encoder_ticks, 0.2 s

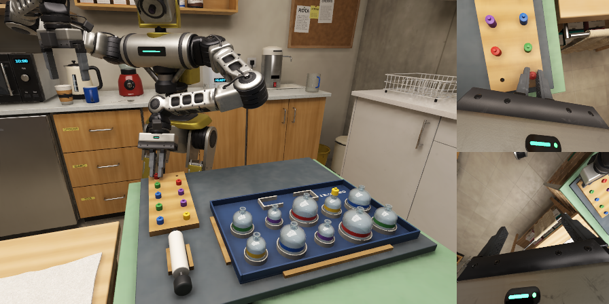R joints 112 31 -89 103 -68 97 -106, 393 -90 1130, 0 0 -100, 0 100 0, 110. L joints 66 44 -101 127 -150 87 107, 385 164 853, 48 14 -86, 27 -96 0, 14. Torso joints 439. Base. Camera 956 593 1207, -87 -30 -38, -33 94 0
3327,2400,1032,3220,1270,3156,839,110,2800,2551,898,3494,338,3041,3266,14,439,0,0,2048

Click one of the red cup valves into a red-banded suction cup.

3327,2400,1032,3221,1270,3156,839,110,2806,2553,904,3502,348,3048,3263,0,439,0,0,2048
